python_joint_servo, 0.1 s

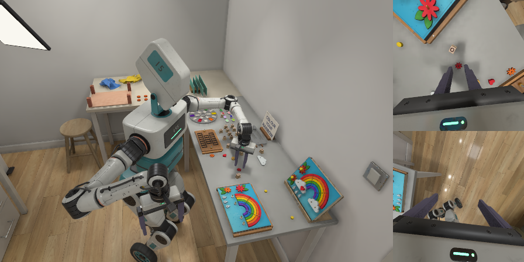R joints 140 84 -111 113 107 -114 72, 330 -419 232, 0 0 -100, -64 -77 0, 128. L joints 79 48 -80 107 -97 94 -29, 446 215 45, 0 0 -100, -100 -5 0, 36. Torso joints 304. Base. Camera 667 -861 1064, -34 73 -59, 90 44 2
right.servo_j([2.441, 1.459, -1.939, 1.970, 1.867, -1.989, 1.256])
right.gripper.move(0.128)
left.servo_j([1.373, 0.833, -1.399, 1.859, -1.694, 1.634, -0.510])
left.gripper.move(0.036)
torso.move(0.304)
base.move(0.000, 0.000, 0.000)

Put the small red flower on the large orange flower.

left.servo_j([1.355, 0.830, -1.410, 1.853, -1.713, 1.617, -0.516])
